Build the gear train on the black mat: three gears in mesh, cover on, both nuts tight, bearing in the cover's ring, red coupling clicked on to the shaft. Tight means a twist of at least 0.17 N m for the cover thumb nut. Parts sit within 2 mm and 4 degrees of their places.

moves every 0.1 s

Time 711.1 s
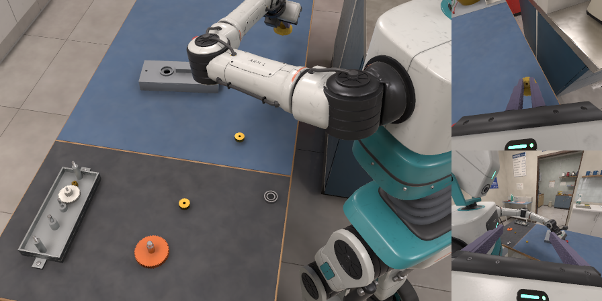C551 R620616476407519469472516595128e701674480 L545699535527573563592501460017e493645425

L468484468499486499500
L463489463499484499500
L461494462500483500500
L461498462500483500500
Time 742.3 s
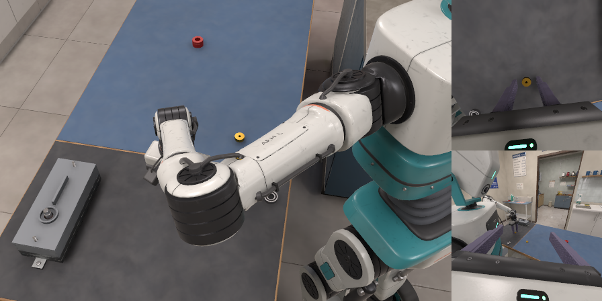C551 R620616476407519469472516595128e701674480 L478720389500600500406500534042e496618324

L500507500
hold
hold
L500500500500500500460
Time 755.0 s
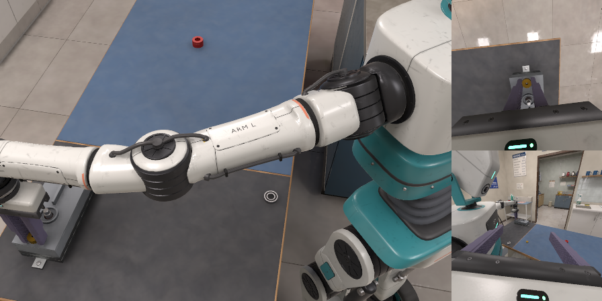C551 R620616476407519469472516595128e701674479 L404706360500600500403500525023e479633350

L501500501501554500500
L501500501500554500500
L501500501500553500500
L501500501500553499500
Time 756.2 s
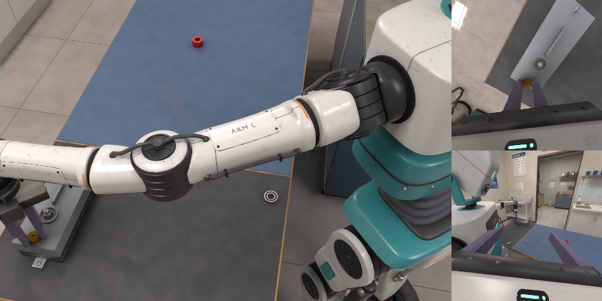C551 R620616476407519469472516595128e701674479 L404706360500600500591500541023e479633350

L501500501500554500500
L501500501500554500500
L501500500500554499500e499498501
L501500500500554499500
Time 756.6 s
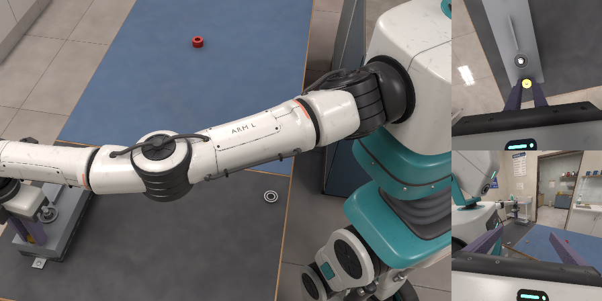C551 R620616476407519469472516595128e701674479 L404706360500600500592500460023e479632350

L501500500500553500500
L501500500500553500500
L500500500500554499500
L500500501500550500515
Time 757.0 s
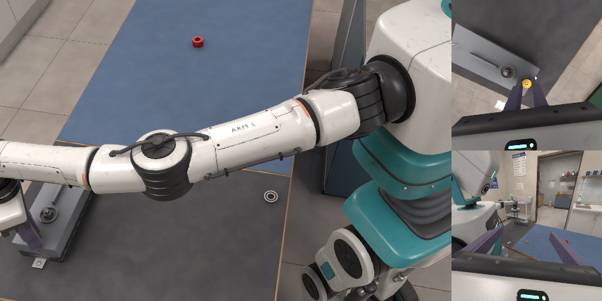C551 R620616476407519469472516595128e701674479 L405706360500600500534500406023e479632350

L500500501500531500511
hold
hold
hold
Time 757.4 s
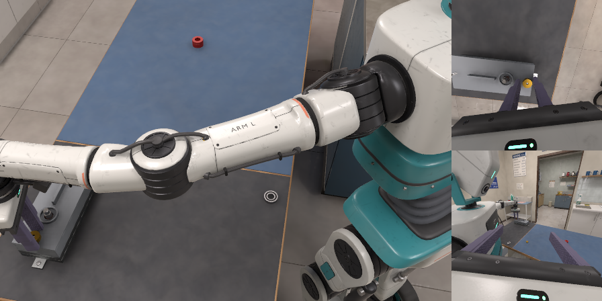C551 R620616476407519469472516595128e701674479 L405706360500600500507500400034e479633351

L500500499
hold
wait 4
L500500500500478500500
L500500500500455500500
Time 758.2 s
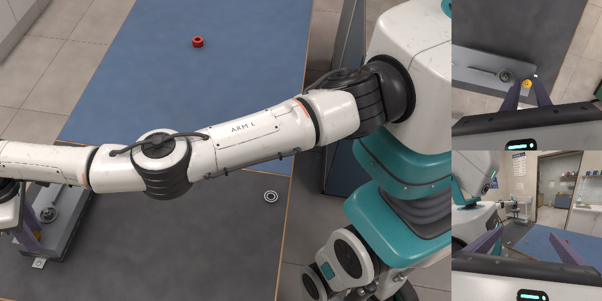C551 R620616476407519469472516595128e701674479 L405706360500600500530500405034e479633350

L500500500500447500500
L500500500500446500500
L500500500500446500500
L500500500500447500500
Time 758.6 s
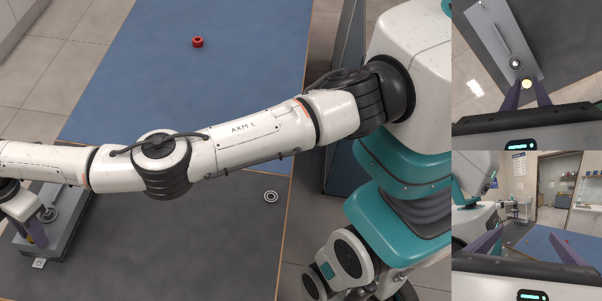C551 R620616476407519469472516595128e701674479 L405706360500600500590500457034e479633350

L500500500500447500500
L500500500500446500500
L500500500500446500500
L500500500500446500500
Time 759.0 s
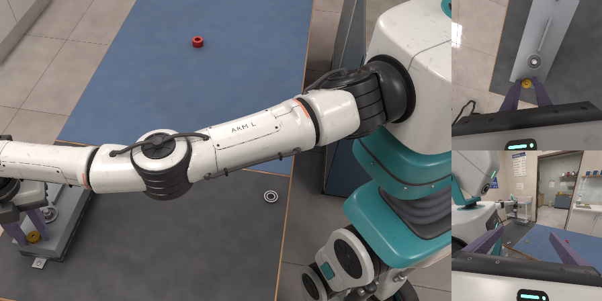C551 R620616476407519469472516595128e701674479 L405706360500600500593500537034e479633350

L500500500500447500500
L500500500500447500500
L500500500500446500500
L500500500500446500500
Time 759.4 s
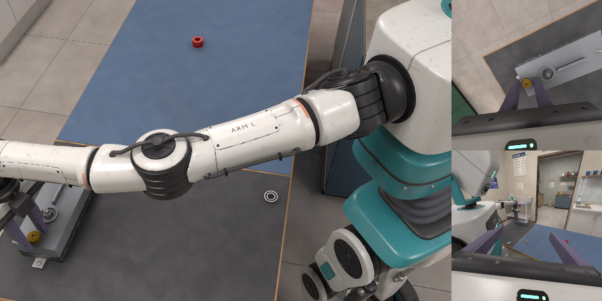C551 R620616476407519469472516595128e701674479 L405706360500600500536500593034e479633351

L500499500500447500500
L500499500500447500500
L500500500500446500500
L500500500500446500500
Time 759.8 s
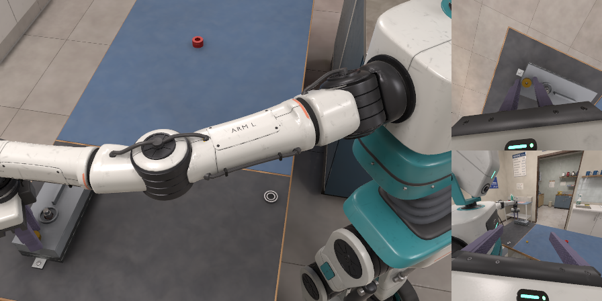C551 R620616476407519469472516595128e701674479 L405706360500600500456500590034e479633350

L500500500500446500500
L500500499500447500500
L500500499500447500500
L500500500500446500500
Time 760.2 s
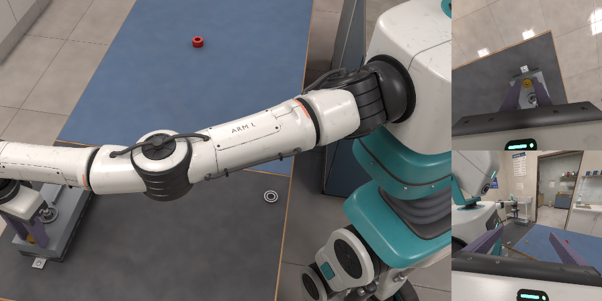C551 R620616476407519469472516595128e701674479 L405706360500600500404500529034e479633350

L500500500500446500500
L500499500500446500500
L500499500500446500500
L500500500500447500500
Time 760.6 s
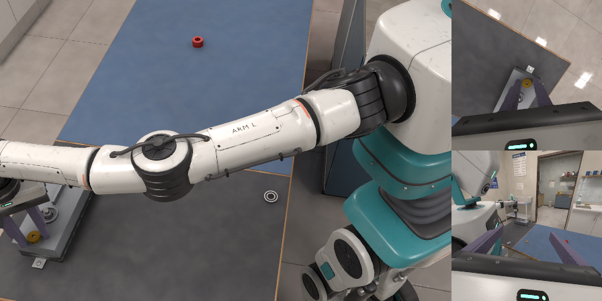C551 R620616476407519469472516595128e701674479 L405706360499600500414500449034e479632349

L500500499500447499500
L500500499500450499500
L500501501500469500500
hold
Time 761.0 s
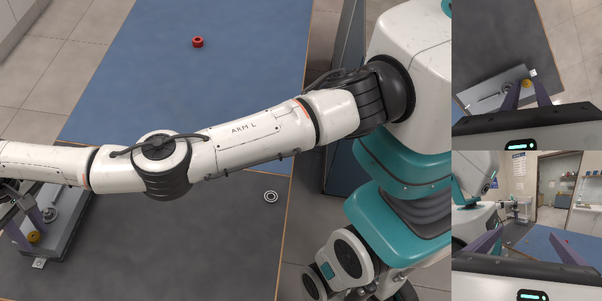C551 R620616476407519469472516595128e701674479 L404706360500600500456500410034e479633350

L500500500500499500500
L500500500500500500478
hold
hold
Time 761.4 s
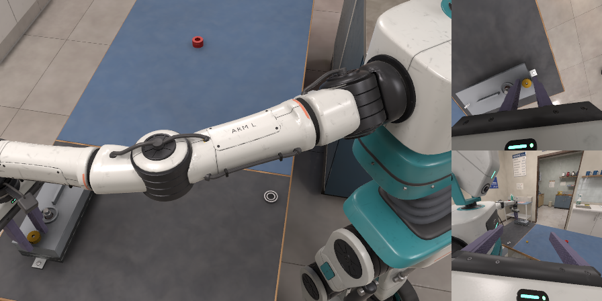C551 R620616476407519469472516595128e701674479 L405706360500600500456500410034e479633350

hold
hold
hold
L500500499500504500500
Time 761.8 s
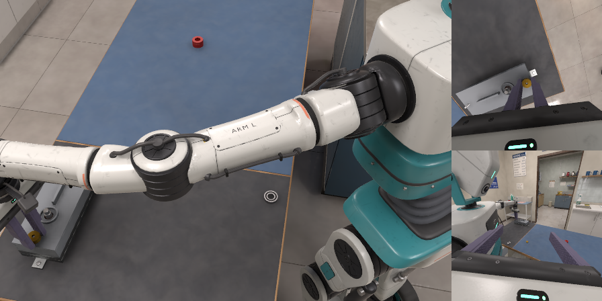C551 R620616476407519469472516595128e701674479 L405706360500600500455500411023e479633350

L500500499500523500500
L500500500500543500500
L500500500500552500500
L500500500500553500500
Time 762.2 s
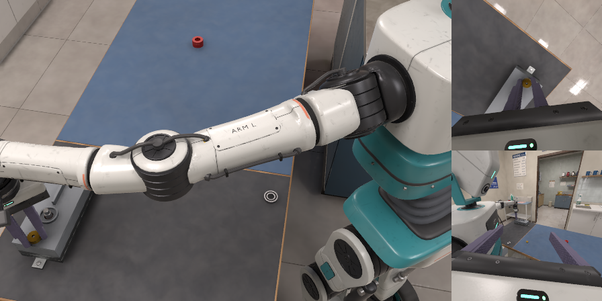C551 R620616476407519469472516595128e701674479 L405706360500600500411500455023e479633350

L500500500500553500500
L500500500500554500500
L500500500500554500500
L500500500500554500500
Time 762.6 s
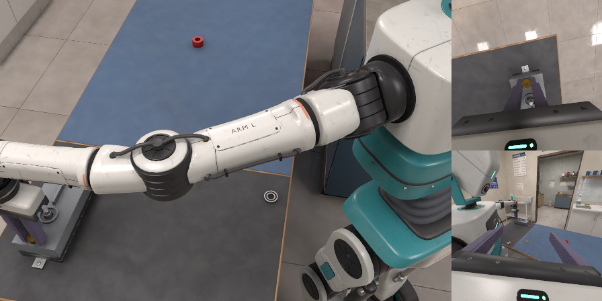C551 R620616476407519469472516595128e701674479 L404706360500600500406500535023e479633350

L500500500500554500500
L500500500500553500500
L501500500500553500500
L501500499500554500500
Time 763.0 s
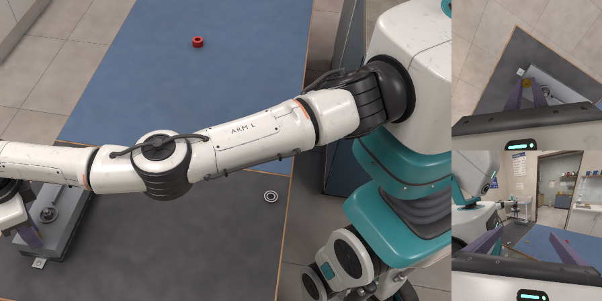C551 R620616476407519469472516595128e701674479 L404706360500600500462500592023e479633350

L501500499500554500500
L501500499500554500500
L501500500500554500500
L501500499500554500500
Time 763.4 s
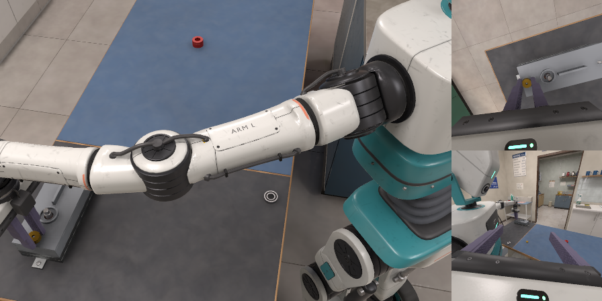C551 R620616476407519469472516595128e701674479 L404706360500600500542500591023e479633350

L501500499500554500500
L501500499500553500500
L501500499499553500500
L501500499499554500500
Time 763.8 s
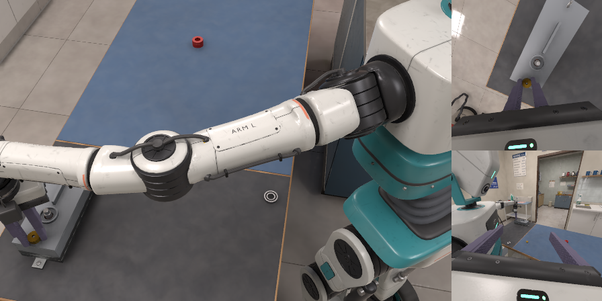C551 R620616476407519469472516595128e701674479 L404706360500600500595500531023e479633350

L500500499500554500500
L500500499500554500500
L500500499499554500500
L500500499499553500500
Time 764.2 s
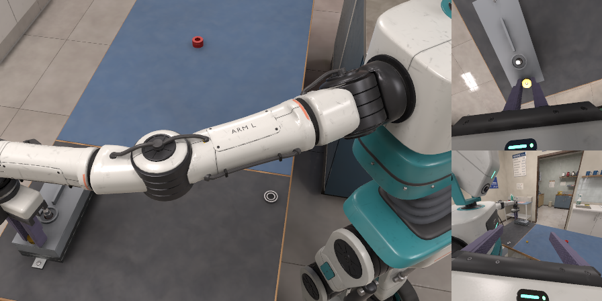C551 R620616476407519469472516595128e701674479 L405706360500600500587500451023e479633350

L500500499500553500500
L500500499500554500500
L500500499500554500500
L500500499500550500514
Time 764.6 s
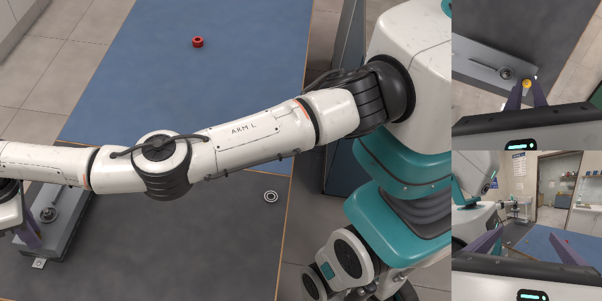C551 R620616476407519469472516595128e701674479 L405706360500600500524500403023e479633351

L500500499500531500511
hold
hold
hold
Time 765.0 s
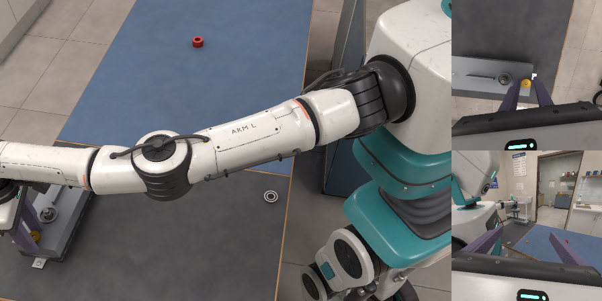C551 R620616476407519469472516595128e701674479 L405706359500600500507500400034e479633350

hold
hold
hold
L500500501500478500500
L500500501500455500500
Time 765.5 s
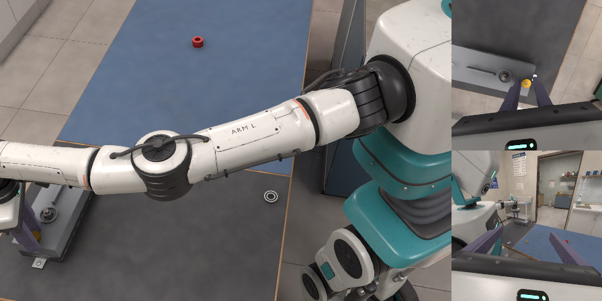C551 R620616476407519469472516595128e701674479 L405706360500600500530500405034e479633351

L500500501500447500500
L500500500500446500500
L500500500500446500500
L500500500500447500500
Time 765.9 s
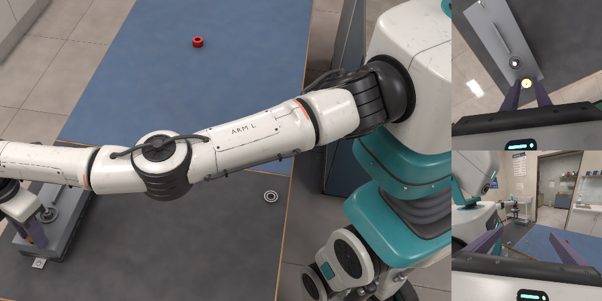C551 R620616476407519469472516595128e701674479 L405706360500600500590500457034e479634351

L500500500500447500500
L500500500500446500500
L500500500500446500500
L500500500500447500500
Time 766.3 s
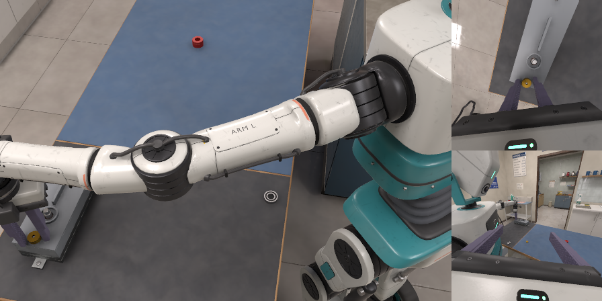C551 R620616476407519469472516595128e701674479 L405706360500600500593500537034e479634351

L500500500500447500500
L500500500500446500500
L500500500500446500500
L500500500500447500500
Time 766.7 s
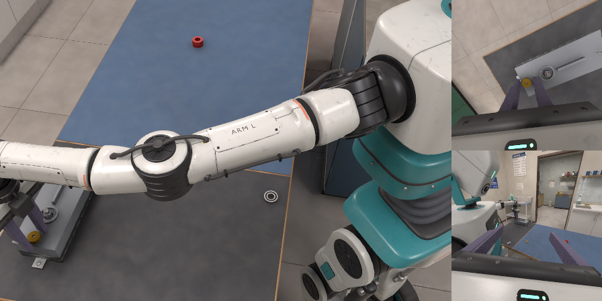C551 R620616476407519469472516595128e701674479 L405706360500600500536500593034e479634351

L500500500500447500500
L500500500500446500500
L500500500500446500500
L500500501500447500500
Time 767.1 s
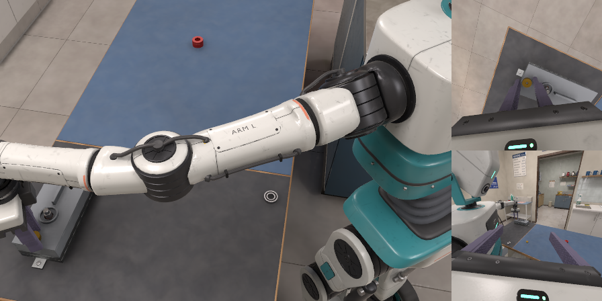C551 R620616476407519469472516595128e701674479 L405706360500600501456500590034e479633350

L499500501500447500500
L499500500499446500500
L500500500500446500500
L501500500500447500500
